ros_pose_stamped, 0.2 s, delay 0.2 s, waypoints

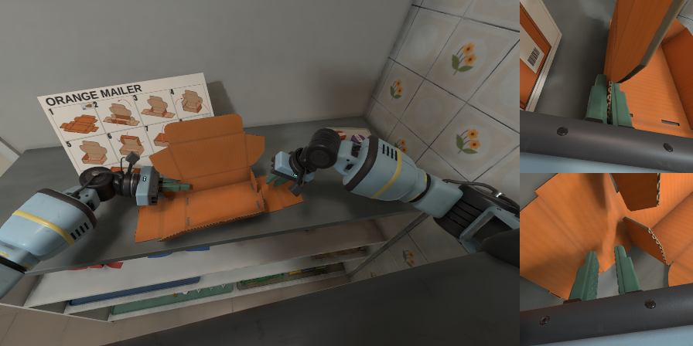R 529 -135 37, 32 44 -84, 14 85 50, 21. L 566 128 41, 5 -94 -33, -100 -7 3, 2. Base. Head -12 48. Camera 162 -16 507, 65 -14 -75, -21 -98 0
right_pose: {position: {x: 0.5294, y: -0.1349, z: 0.0368}, orientation: {x: 0.110, y: 0.953, z: 0.248, w: 0.139}}
right_gripper: {position: 0.0207}
left_pose: {position: {x: 0.5658, y: 0.1278, z: 0.0406}, orientation: {x: 0.602, y: -0.551, z: 0.414, w: 0.405}}
left_gripper: {position: 0.0024}
base: {forward: 0.0000, left: 0.0000, turn_left: 0.000}
head: {pan: -0.207, tilt: 0.843}

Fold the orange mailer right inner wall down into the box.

right_pose: {position: {x: 0.5158, y: -0.1612, z: 0.0383}, orientation: {x: 0.199, y: 0.939, z: 0.276, w: 0.054}}
right_gripper: {position: 0.0425}
left_pose: {position: {x: 0.5651, y: 0.1272, z: 0.0387}, orientation: {x: 0.603, y: -0.552, z: 0.414, w: 0.402}}
left_gripper: {position: 0.0011}
base: {forward: 0.0001, left: 0.0000, turn_left: 0.000}
